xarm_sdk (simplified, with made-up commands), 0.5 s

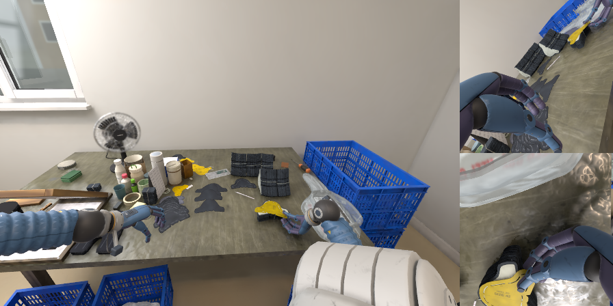R 298 -749 53, 92 -22 -33, -32 8 -94, 14, tips 15 28 144, 23 57 142, 7 57 142, -10 54 137. L 594 -269 136, 3 -34 -94, -8 94 -34, 50, tips 15 -9 144, 23 -73 142, 6 -74 142, -10 -74 138. Camera 57 -74 708, 59 -68 -45, -75 -66 1
right.set_servo_cartesian([297.6, -749.3, 52.6, -109.2, 0.2, -103.4])
right.set_gripper_position(105)
right.move_thumb(14.9, 27.8, 144.2)
right.move_index(22.8, 57.3, 142.1)
right.move_middle(6.5, 57.0, 142.1)
right.move_ring(-10.2, 54.4, 137.2)
left.set_servo_cartesian([594.3, -269.3, 136.0, -160.1, -0.1, -175.0])
left.set_gripper_position(365)
left.move_thumb(14.7, -8.5, 144.1)
left.move_index(22.9, -73.4, 141.9)
left.move_middle(6.0, -73.5, 141.8)
left.move_ring(-10.3, -74.5, 137.7)

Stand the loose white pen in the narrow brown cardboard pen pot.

right.set_servo_cartesian([292.4, -746.3, 52.6, -109.2, 0.2, -103.4])
right.set_gripper_position(99)
right.move_thumb(15.0, 26.6, 144.2)
right.move_index(22.7, 56.2, 142.1)
right.move_middle(6.5, 56.4, 142.2)
right.move_ring(-10.3, 56.3, 137.2)
left.set_servo_cartesian([594.3, -269.1, 136.1, -160.1, -0.1, -175.0])
left.set_gripper_position(366)
left.move_thumb(14.7, -8.7, 143.5)
left.move_index(22.9, -73.5, 141.9)
left.move_middle(5.9, -73.6, 141.8)
left.move_ring(-10.3, -74.6, 137.6)
